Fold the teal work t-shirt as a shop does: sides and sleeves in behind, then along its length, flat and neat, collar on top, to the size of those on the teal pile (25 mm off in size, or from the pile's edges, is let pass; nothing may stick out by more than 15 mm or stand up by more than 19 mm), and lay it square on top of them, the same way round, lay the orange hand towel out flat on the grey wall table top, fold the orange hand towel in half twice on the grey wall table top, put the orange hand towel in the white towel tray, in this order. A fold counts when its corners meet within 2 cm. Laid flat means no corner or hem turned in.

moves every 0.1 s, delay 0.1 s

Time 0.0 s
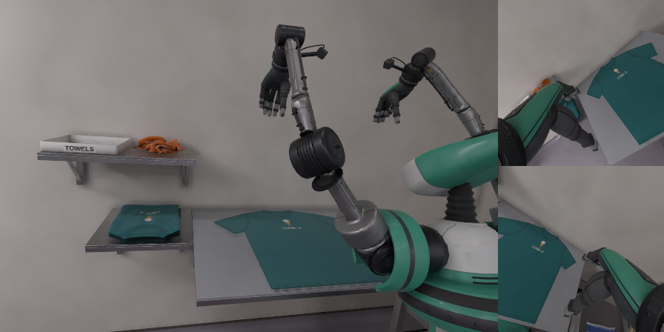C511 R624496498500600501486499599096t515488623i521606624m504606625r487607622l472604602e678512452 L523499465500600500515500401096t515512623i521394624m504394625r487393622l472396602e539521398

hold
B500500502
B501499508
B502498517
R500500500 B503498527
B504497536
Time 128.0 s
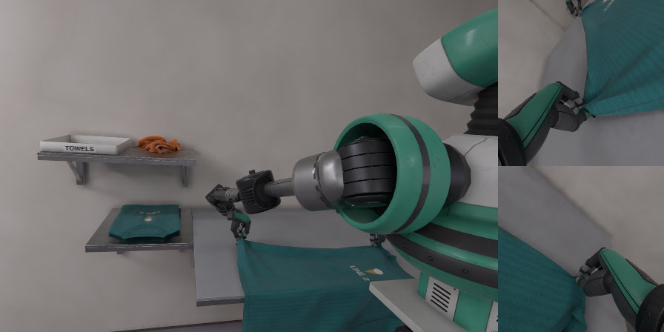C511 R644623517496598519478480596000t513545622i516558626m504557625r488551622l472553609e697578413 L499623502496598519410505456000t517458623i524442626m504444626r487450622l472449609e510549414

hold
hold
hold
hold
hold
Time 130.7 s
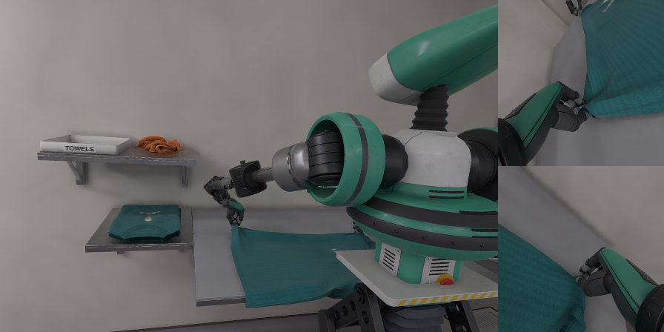C511 R637623548496598519478480596000t513545622i516558626m504557625r488551622l472553609e690578443 L492623533496598519410505456000t517458623i524442626m504444626r487450622l472449609e503549445

hold
hold
hold
hold
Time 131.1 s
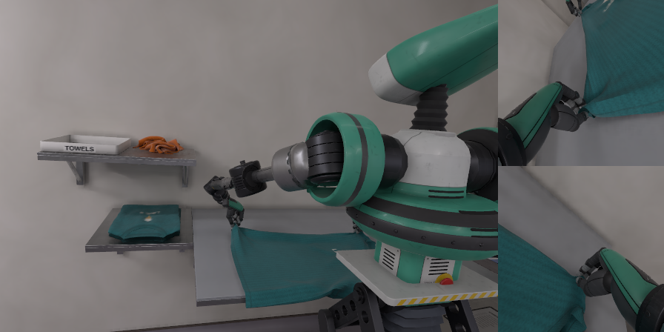C511 R637623548496598519478480596000t513545622i516558626m504557625r488551622l472553609e690578443 L492623533496598519410505456000t517458623i524442626m504444626r487450622l472449609e503549445

hold
hold
R500500501 L500500501501499500500
R500500502 L499501502502498500500
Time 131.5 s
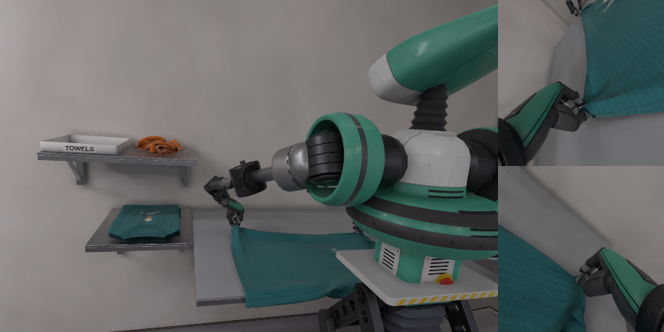C511 R637623548496598519478480596000t513545622i516558626m504557625r488551622l472553609e690578443 L492623533496598519410505456000t517458623i524442626m504444626r487450622l472449609e503549445

R499500505 L498503504503495499500
R498501507 L497504506505493499500
R497502509 L497505507506492499500
R498502509 L496505508507491499500
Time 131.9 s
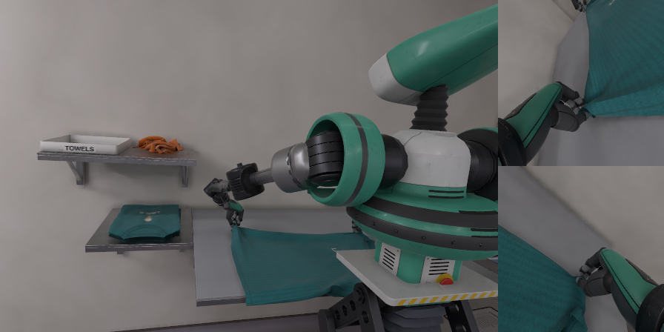C511 R637624550496598519478481596000t513545622i516558626m504557625r488551622l472553609e689578445 L491624535495597524414508450000t517458623i524442626m504444626r487450622l472449609e501551443

R498501509 L496506509508491498500
R498501510 L497507509508491498500
R498501509 L498506509507491499500
R499502508 L498506507506492499500
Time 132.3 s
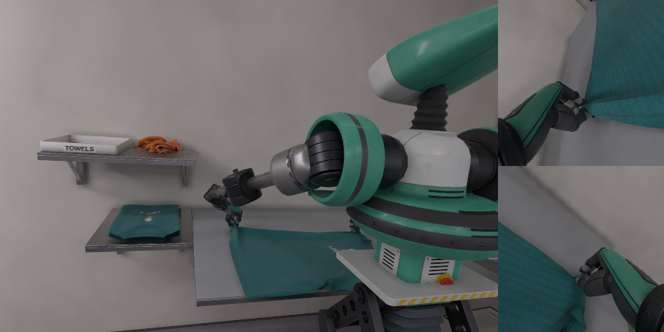C511 R636624554496598519478481596000t513545622i516558626m504557625r488551622l472553609e686578447 L490626539493594533421515441000t517458623i524442626m504443626r487450622l472449609e500554439

R499501506 L498503505505494499500
R499501504 L498503503t503472486
L499500502502498500500t501480491i496515494m501507496r500498500l500497500
Lt499496498i497505497m500500498r500492500l500493500
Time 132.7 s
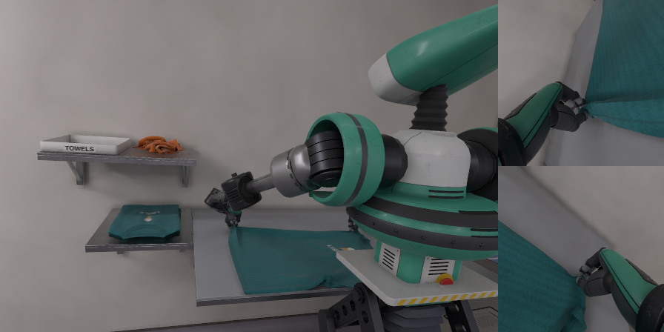C511 R635625556496598519478481596000t513545622i516558626m504557625r488551622l472553609e684578449 L489628541492592538425519436000t517458623i524442626m504443626r487450622l472448609e499557437

Lt499508501i498498499m500496499r500489500l500490500
Lt499511502i499497499m500496500r500492500l500493500
Lt500511502i499496500m500497500r500495500l500494500
Lt500506501i499498500
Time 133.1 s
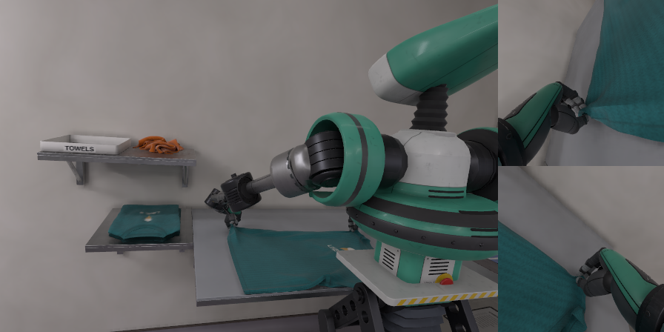C511 R635625556496598519478480596000t513545622i516558626m504557625r488551622l472553609e684578449 L489628541491592538426520436011t515466624i521440625m504439625r487440622l472439609e499557437

Lt500501500
Lt500501500i500498500m500498500r500497500l500497500
Lt500506500i501493500m500494500r500493500l500493500
L500499500t500502500i501497500m500498500r500497500l500497500
L500497499t500506500i500494500m500494500r500493500l500493500
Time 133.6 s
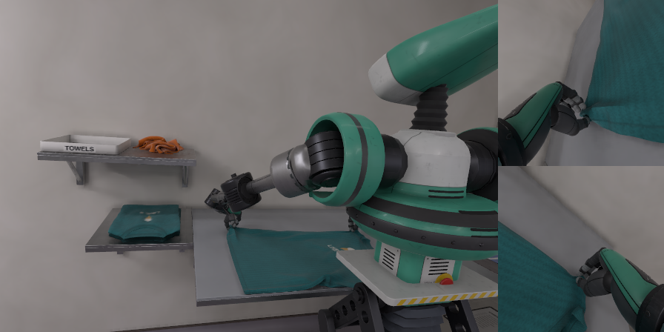C511 R635625556496598519478480596000t513545622i516558626m504557625r488551622l472553609e684578449 L489628541491592538426520436019t515470625i521436625m504436625r487436622l472434609e499557437

L499495499t500508500i500492500m500492500r500492500l500491500
Lr500492500
Lm500495500
hold
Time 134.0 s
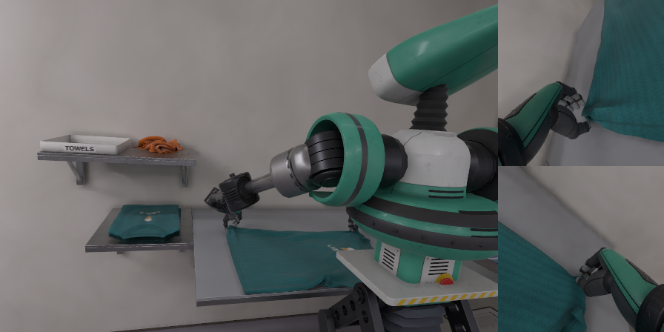C511 R635625556496598519478480596000t513545622i516558626m504557625r488551622l472553609e684578449 L489627541491592538426519436036t515479625i521427625m504428625r487427622l472424609e498557436

hold
hold
L500498499t500501500m500499500r500499500
L500495499t500502500i500498500m500498500r500498500l500499500
L499491498499498499500t500503500m500497500r500497500l500498500
